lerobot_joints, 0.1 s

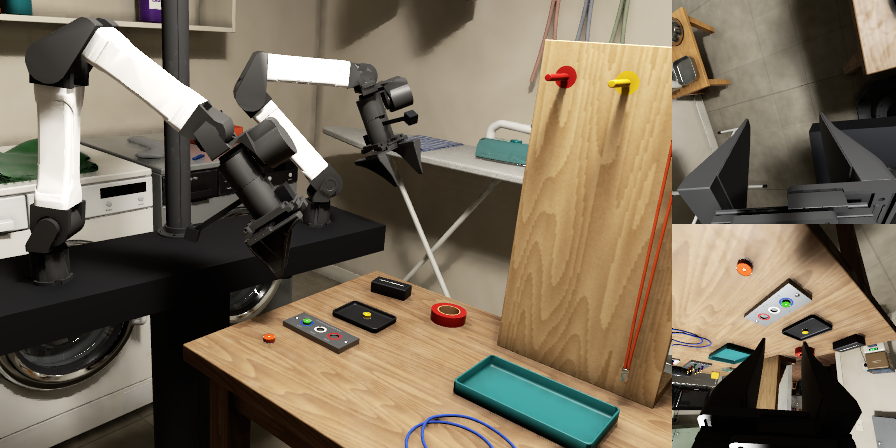R joints 45 5 120 18 91 2, 336 -23 110, 44 42 -80, -68 73 1, 40. L joints -60 -44 136 66 80 115, 215 431 192, 33 24 -91, -8 -96 -28, 75. Camera 1089 -613 493, -69 66 -30, 67 74 6
{"right_j1.pos": 45.4, "right_j2.pos": 5.0, "right_j3.pos": 120.0, "right_j4.pos": 17.8, "right_j5.pos": 91.1, "right_j6.pos": 2.2, "right_grip.pos": 53, "left_j1.pos": -59.8, "left_j2.pos": -43.7, "left_j3.pos": 135.7, "left_j4.pos": 65.6, "left_j5.pos": 80.3, "left_j6.pos": 114.7, "left_grip.pos": 100}

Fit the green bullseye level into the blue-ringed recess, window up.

{"right_j1.pos": 45.4, "right_j2.pos": 3.7, "right_j3.pos": 120.7, "right_j4.pos": 18.3, "right_j5.pos": 91.1, "right_j6.pos": 2.2, "right_grip.pos": 53, "left_j1.pos": -59.8, "left_j2.pos": -43.7, "left_j3.pos": 135.7, "left_j4.pos": 65.6, "left_j5.pos": 80.3, "left_j6.pos": 114.7, "left_grip.pos": 100}
